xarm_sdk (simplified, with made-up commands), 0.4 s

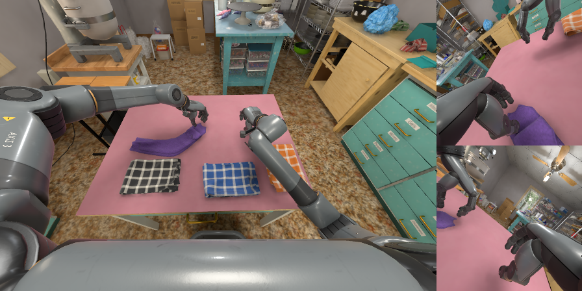R 602 -123 203, 35 10 -93, 92 15 36, 36, tips 17 21 123, 26 72 125, 6 73 125, -15 73 121. L 645 95 170, -2 2 -100, -69 72 3, 35, tips 16 -21 123, 26 -73 124, 6 -73 124, -15 -73 121. Base. Head 0 54. Camera 123 0 693, 58 0 -81, 0 -100 0
right.set_servo_cartesian([602.2, -123.3, 203.2, 158.8, -2.2, 100.1])
right.set_gripper_position(314)
right.move_thumb(16.5, 20.8, 123.3)
right.move_index(25.9, 72.5, 124.5)
right.move_middle(5.6, 73.1, 124.7)
right.move_ring(-14.9, 73.3, 121.3)
left.set_servo_cartesian([645.1, 95.0, 170.0, 178.3, -0.2, -136.3])
left.set_gripper_position(312)
left.move_thumb(16.3, -21.2, 123.5)
left.move_index(25.9, -72.7, 124.3)
left.move_middle(5.6, -73.2, 124.4)
left.move_ring(-14.9, -73.4, 121.0)
base.move(0.0, 0.0, 0.0)
head.move(0.0, 54.3)

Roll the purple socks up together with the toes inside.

right.set_servo_cartesian([602.0, -123.1, 203.3, 158.8, -2.2, 100.1])
right.set_gripper_position(316)
right.move_thumb(16.7, 21.3, 123.3)
right.move_index(25.8, 72.5, 124.5)
right.move_ring(-14.8, 73.3, 121.3)
left.set_servo_cartesian([644.5, 95.4, 151.4, 178.3, -0.2, -136.3])
left.set_gripper_position(297)
left.move_thumb(16.8, -23.1, 123.5)
left.move_index(25.9, -71.7, 124.3)
left.move_middle(5.6, -72.8, 124.3)
left.move_ring(-14.8, -72.6, 121.0)
head.move(0.0, 54.2)
